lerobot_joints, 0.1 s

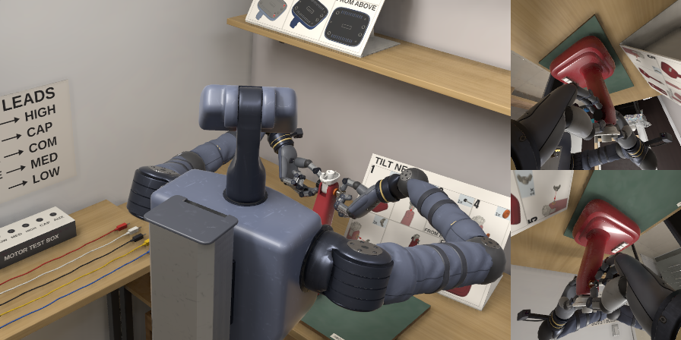R joints 75 30 -78 82 -57 56 -31, 579 50 245, 19 98 0, -39 8 -92, 8, tips 17 30 107, 18 62 108, 7 43 74, -10 40 66, -21 39 59. L joints 66 28 -48 54 111 -104 116, 595 113 246, -19 -98 0, 32 -6 95, 22, tips 15 -28 124, 24 -65 125, 6 -64 125, -10 -40 66, -21 -39 59. Torso joints 654. Base. Camera -828 -550 1110, 75 46 -47, 54 -84 5
{"right_j1.pos": 75.0, "right_j2.pos": 29.9, "right_j3.pos": -78.5, "right_j4.pos": 81.7, "right_j5.pos": -57.2, "right_j6.pos": 55.6, "right_j7.pos": -31.2, "right_grip.pos": 8, "right_thumb_x.pos": 17.4, "right_thumb_y.pos": 29.7, "right_thumb_z.pos": 106.8, "right_index_x.pos": 18.1, "right_index_y.pos": 61.9, "right_index_z.pos": 108.3, "right_middle_x.pos": 6.5, "right_middle_y.pos": 43.1, "right_middle_z.pos": 73.7, "right_ring_x.pos": -9.7, "right_ring_y.pos": 40.0, "right_ring_z.pos": 66.0, "right_little_x.pos": -21.5, "right_little_y.pos": 38.6, "right_little_z.pos": 59.1, "left_j1.pos": 66.3, "left_j2.pos": 27.6, "left_j3.pos": -47.6, "left_j4.pos": 53.8, "left_j5.pos": 111.0, "left_j6.pos": -103.7, "left_j7.pos": 116.2, "left_grip.pos": 23, "left_thumb_x.pos": 15.3, "left_thumb_y.pos": -27.5, "left_thumb_z.pos": 123.8, "left_index_x.pos": 24.0, "left_index_y.pos": -64.8, "left_index_z.pos": 125.0, "left_middle_x.pos": 6.1, "left_middle_y.pos": -64.0, "left_middle_z.pos": 125.2, "left_ring_x.pos": -9.7, "left_ring_y.pos": -40.0, "left_ring_z.pos": 66.1, "left_little_x.pos": -20.9, "left_little_y.pos": -39.0, "left_little_z.pos": 59.4, "t1.pos": 653.9, "forward.pos": 0.0, "left.pos": 0.0, "turn_left.pos": 0.0}

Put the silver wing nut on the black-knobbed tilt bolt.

{"right_j1.pos": 75.6, "right_j2.pos": 31.1, "right_j3.pos": -79.4, "right_j4.pos": 84.9, "right_j5.pos": -61.3, "right_j6.pos": 52.1, "right_j7.pos": -31.5, "right_grip.pos": 4, "right_thumb_x.pos": 17.3, "right_thumb_y.pos": 31.7, "right_thumb_z.pos": 105.9, "right_index_x.pos": 18.7, "right_index_y.pos": 60.0, "right_index_z.pos": 108.0, "right_middle_x.pos": 6.5, "right_middle_y.pos": 43.4, "right_middle_z.pos": 72.9, "right_ring_x.pos": -9.8, "right_ring_y.pos": 39.9, "right_ring_z.pos": 66.0, "right_little_x.pos": -21.3, "right_little_y.pos": 38.7, "right_little_z.pos": 59.1, "left_j1.pos": 68.0, "left_j2.pos": 25.6, "left_j3.pos": -48.4, "left_j4.pos": 49.1, "left_j5.pos": 111.8, "left_j6.pos": -107.1, "left_j7.pos": 118.9, "left_grip.pos": 19, "left_thumb_x.pos": 15.3, "left_thumb_y.pos": -28.4, "left_thumb_z.pos": 123.8, "left_index_x.pos": 24.0, "left_index_y.pos": -63.3, "left_index_z.pos": 125.0, "left_middle_x.pos": 6.1, "left_middle_y.pos": -61.9, "left_middle_z.pos": 125.1, "left_ring_x.pos": -9.7, "left_ring_y.pos": -39.9, "left_ring_z.pos": 65.7, "left_little_x.pos": -20.6, "left_little_y.pos": -39.0, "left_little_z.pos": 59.6, "t1.pos": 653.8, "forward.pos": 0.0, "left.pos": 0.0, "turn_left.pos": 0.0}
